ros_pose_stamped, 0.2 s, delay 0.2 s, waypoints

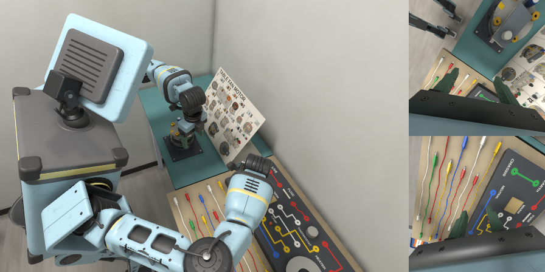R 496 -355 1013, -1 -1 -100, 86 52 -1, 42. L 447 -53 1070, 0 0 -100, 95 30 0, 80. Base. Camera 158 -608 1794, 35 56 -75, 87 -50 3
right_pose: {position: {x: 0.4965, y: -0.3553, z: 1.0127}, orientation: {x: -0.492, y: -0.871, z: 0.006, w: 0.002}}
right_gripper: {position: 0.0417}
left_pose: {position: {x: 0.4473, y: -0.0531, z: 1.0698}, orientation: {x: 0.592, y: 0.806, z: 0.001, w: 0.001}}
left_gripper: {position: 0.0798}
base: {forward: 0.0000, left: 0.0000, turn_left: 0.000}

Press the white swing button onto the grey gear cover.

finished: true
